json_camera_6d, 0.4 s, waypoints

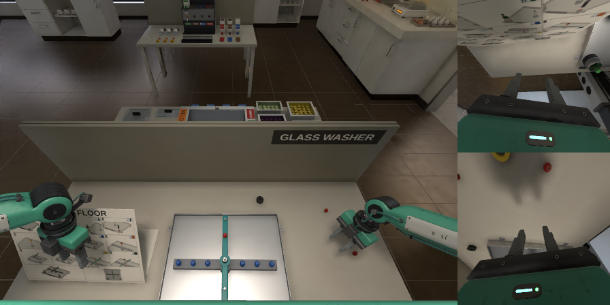R 388 319 744, -32 73 61, 40 68 -62, 38. L -427 294 578, -10 87 48, 95 23 -21, 53. Base. Head 0 48. Camera 867, 0 -67 -75
{"right": {"position": [0.388, 0.319, 0.744], "rotation": [0.862, -0.045, 0.505, 0.396, 0.682, -0.615], "gripper": 0.038}, "left": {"position": [-0.427, 0.294, 0.578], "rotation": [0.292, -0.432, 0.853, 0.951, 0.228, -0.209], "gripper": 0.053}, "base": [0.000, 0.000, 0.000], "head": [0.001, 0.838]}

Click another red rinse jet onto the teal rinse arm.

{"right": {"position": [0.482, 0.336, 0.757], "rotation": [0.827, -0.107, 0.551, 0.476, 0.655, -0.587], "gripper": 0.038}, "left": {"position": [-0.427, 0.294, 0.578], "rotation": [0.292, -0.432, 0.853, 0.951, 0.228, -0.210], "gripper": 0.053}, "base": [0.000, 0.000, 0.000], "head": [0.002, 0.839]}
